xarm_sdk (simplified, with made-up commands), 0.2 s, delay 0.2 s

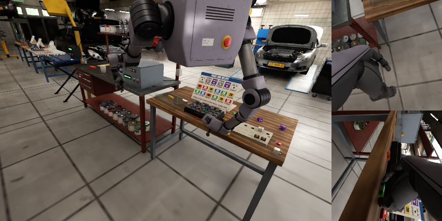R 193 -333 10, 26 -77 -59, 97 21 14, 23, tips 13 20 124, 23 73 125, 5 43 74, -11 40 66, -27 37 60. L 598 259 217, -46 34 -82, -51 65 56, 24, tips 15 -20 124, 23 -73 125, 5 -44 74, -11 -40 66, -27 -38 59. Base. Camera -567 431 631, 80 -40 -46, -43 -90 4
right.set_servo_cartesian([192.8, -332.8, 10.2, 166.7, 52.8, 91.8])
right.set_gripper_position(208)
right.move_thumb(13.3, 19.6, 124.1)
right.move_index(22.8, 72.9, 125.4)
right.move_middle(5.0, 43.2, 74.2)
right.move_ring(-11.3, 40.2, 66.0)
right.move_little(-27.0, 37.4, 59.5)
left.set_servo_cartesian([598.2, 258.8, 217.0, 145.4, -7.2, -136.8])
left.set_gripper_position(208)
left.move_thumb(14.5, -19.7, 124.0)
left.move_index(22.8, -72.7, 125.2)
left.move_middle(5.0, -43.7, 73.8)
left.move_ring(-11.3, -40.1, 66.3)
left.move_little(-27.1, -37.7, 59.5)
base.move(0.0, 0.0, 0.0)

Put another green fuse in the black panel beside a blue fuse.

right.set_servo_cartesian([192.3, -333.5, 7.2, 167.0, 52.6, 92.1])
right.set_gripper_position(0)
right.move_thumb(16.2, 39.9, 120.2)
right.move_index(21.1, 53.9, 120.9)
right.move_middle(5.0, 43.2, 72.2)
right.move_ring(-11.3, 40.2, 64.0)
right.move_little(-27.0, 37.4, 57.5)
left.set_servo_cartesian([598.2, 259.0, 217.1, 145.4, -7.2, -136.8])
left.set_gripper_position(209)
left.move_thumb(14.4, -19.5, 124.0)
left.move_index(22.6, -72.8, 125.2)
left.move_middle(5.0, -43.5, 74.5)
left.move_ring(-11.3, -39.9, 66.8)
left.move_little(-27.0, -37.7, 58.8)
